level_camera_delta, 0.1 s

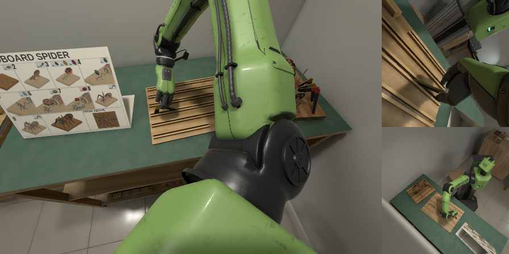R -114 453 401, -38 92 -12, 24 -3 -97, 20, tips 15 29 124, 24 64 126, 6 65 125, -10 40 66. Base. Head -52 58. Camera 532, 0 85 53, 100 0 0

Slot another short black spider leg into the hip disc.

R500505500500500500501t500500500i500500500m500500500r500500500 E500500
